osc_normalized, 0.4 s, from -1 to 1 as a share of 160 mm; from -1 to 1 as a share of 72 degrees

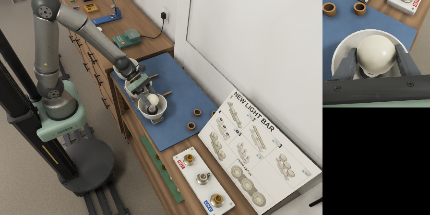R 444 -253 133, 31 -73 -61, -83 -52 19, 58. Base. Camera 147 -887 953, 30 55 -78, 88 -47 1

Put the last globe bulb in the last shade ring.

[0.000, -0.001, -0.056, 0.000, 0.000, 0.000, 0.01, 0.000, 0.000, 0.000]
